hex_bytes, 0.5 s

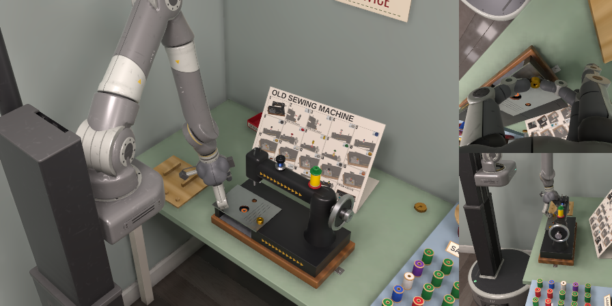R -48 1233 1333, 20 98 3, -13 0 99, 16, tips 0 -21 157, 30 101 174, 0 18 160, -30 97 175. Base. Camera 1321, -1 62 79, 100 2 0

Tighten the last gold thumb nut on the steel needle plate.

7FC8037FC800800800D518007B081080080A7FA80087781A80082E7E4800800800
